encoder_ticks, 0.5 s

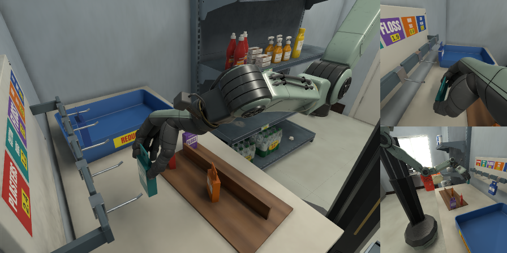R joints -71 35 73 -41 -81 105, 452 647 230, 25 51 -83, 90 -44 0, 53, tips 19 20 148, 27 92 150, 5 93 150, -16 87 146. Torso joints 784. Camera 178 892 552, 45 -70 -54, -84 -54 -1
1241,2451,2873,1578,1125,3245,53,19,20,148,27,92,150,5,93,150,-16,87,146,784

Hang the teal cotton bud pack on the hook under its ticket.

1248,2492,2808,1591,1168,3235,38,20,29,147,27,87,150,5,90,149,-16,87,146,784
